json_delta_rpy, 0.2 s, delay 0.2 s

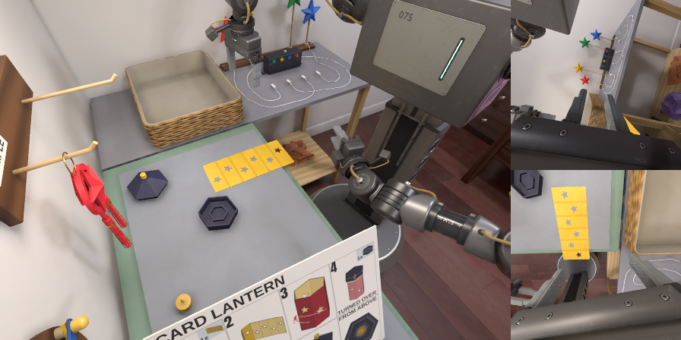R 427 -339 294, 0 0 -100, 0 -100 0, 110. L 288 -65 164, -47 -88 -3, -2 5 -100, 32. Base. Camera 858 273 717, -40 -52 -76, -79 62 -1

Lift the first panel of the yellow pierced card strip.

{"left": {"position": {"x": 0.0, "y": -11.2, "z": -8.5}, "rotation": {"roll": 1.2, "pitch": 16.8, "yaw": 4.6}}}
